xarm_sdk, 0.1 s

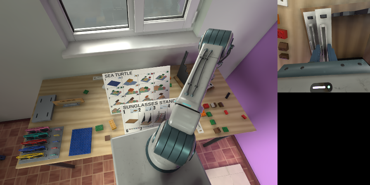R 458 -456 85, 0 0 -100, 98 17 0, 20. Base. Head -14 57. Camera -9 133 871, 52 -13 -84, -25 -97 0
arm.set_servo_cartesian([458.3, -456.4, 85.2, -180.0, 0.0, 100.0])
arm.set_gripper_position(153)
base.move(0.0, 0.0, 0.0)
head.move(-14.3, 57.2)

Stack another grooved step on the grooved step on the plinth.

arm.set_servo_cartesian([458.3, -456.5, 84.1, -180.0, 0.0, 100.0])
arm.set_gripper_position(246)
